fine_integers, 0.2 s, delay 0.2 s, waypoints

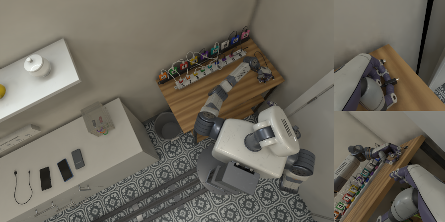R 417 -86 842, -3 100 2, 100 3 1, 96, tips 15 -12 123, 21 106 124, 4 106 125, -13 107 122, -28 104 102. L 624 -11 817, -34 -28 -90, -65 76 0, 0, tips 18 -36 106, 19 -55 107, 7 -45 63, -10 -43 56, -22 -42 51. Base. Camera -201 157 2256, 23 25 -94, 42 -90 -13
41663,-8628,84165,-11610,-12197,-12040,9600,1496,-1205,12306,2111,10567,12423,395,10634,12532,-1254,10671,12162,-2810,10439,10221,62368,-1062,81708,9339,-25392,2109,0,1789,-3594,10590,1910,-5513,10697,656,-4471,6273,-979,-4290,5606,-2175,-4174,5081,0,0,0

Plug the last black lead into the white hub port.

41587,-8548,84193,-11552,-12330,-12031,9600,1492,-1200,12307,2112,10562,12425,393,10631,12533,-1256,10666,12164,-2811,10436,10223,62362,-1072,81753,9451,-25359,2150,0,1787,-3387,10596,1907,-5718,10701,656,-4452,6334,-995,-4276,5587,-2140,-4174,5075,-7,24,0
